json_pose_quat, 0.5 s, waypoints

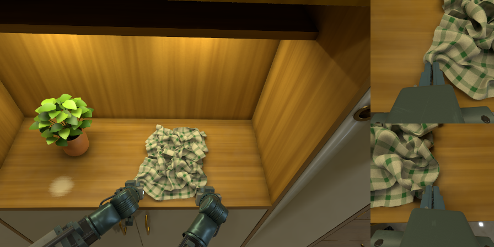R 740 39 876, 44 44 -78, 64 -77 -7, 2. L 576 236 876, 45 44 -78, 75 -65 7, 3. Camera 350 -182 1803, 48 42 -77, 69 -72 4
{"right": {"position": [0.740, 0.039, 0.876], "rotation": [0.142, -0.891, -0.312, -0.299], "gripper": 0.002}, "left": {"position": [0.576, 0.236, 0.876], "rotation": [0.109, -0.853, -0.402, -0.313], "gripper": 0.003}}

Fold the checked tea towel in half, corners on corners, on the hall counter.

{"right": {"position": [0.742, 0.040, 0.882], "rotation": [0.145, -0.876, -0.326, -0.324], "gripper": 0.000}, "left": {"position": [0.577, 0.238, 0.882], "rotation": [0.128, -0.850, -0.389, -0.331], "gripper": 0.000}}
